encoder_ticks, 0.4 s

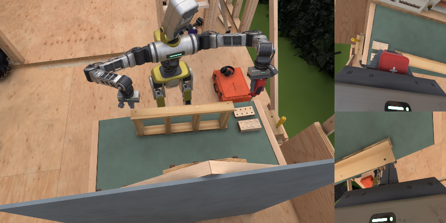R joints 114 73 -88 112 106 -110 62, 360 -334 300, 0 0 -100, -34 -94 0, 0. L joints 119 48 -85 76 95 -100 20, 532 308 422, 37 -5 -93, -15 -99 0, 42. Torso joints 470. Base. Camera 1061 -282 1317, -51 11 -85, 27 96 -4
3342,2878,1041,3325,3257,801,2753,0,3400,2599,1080,2909,3128,913,2277,42,470,0,0,2048

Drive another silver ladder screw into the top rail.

3342,2880,1041,3326,3256,802,2753,5,3294,2692,1074,2964,3084,1011,2229,20,470,0,0,2048
